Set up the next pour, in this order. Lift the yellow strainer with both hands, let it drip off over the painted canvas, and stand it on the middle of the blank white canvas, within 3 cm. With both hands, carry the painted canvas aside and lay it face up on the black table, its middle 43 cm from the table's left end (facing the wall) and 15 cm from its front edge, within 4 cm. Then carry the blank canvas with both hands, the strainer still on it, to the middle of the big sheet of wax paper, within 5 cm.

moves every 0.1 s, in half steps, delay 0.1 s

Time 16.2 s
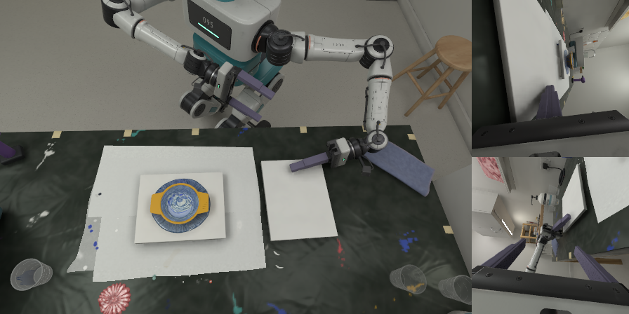C565 R540669372584514448488599507128e420647445 L562693331408533478468406493000e630650418

hold
L498508506
L498506512
L496506522
L494508532502504498500
L491508542
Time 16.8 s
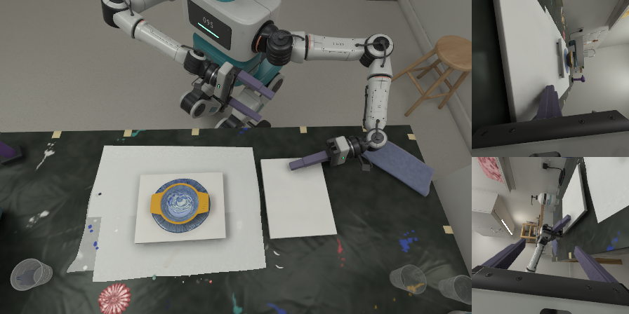C565 R540669372584514448488599507128e420647445 L561693335408533479468406493000e630649421

L491506550
L491506556500504498500
L491508556
L491508552502504498500
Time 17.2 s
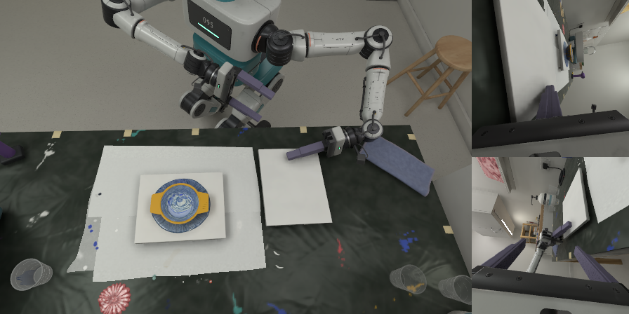C565 R540669372584514448488599507128e420647445 L560693344408533480468406494000e630648430

L491506548
L493506538
L496508526
L496508516
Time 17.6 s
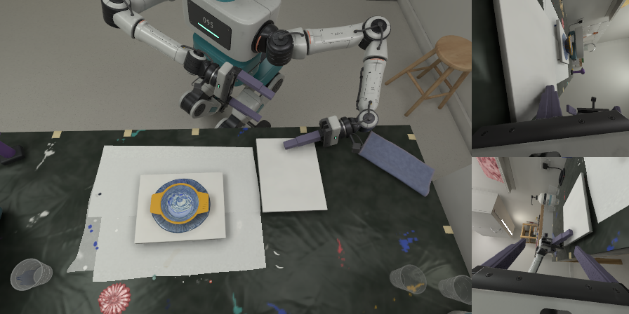C565 R540669372584514448488599507128e420647445 L558693353408533481468406494000e629646437

hold
hold
hold
R500502498502500500480 L498496504
R502504498502500500461 L500484504
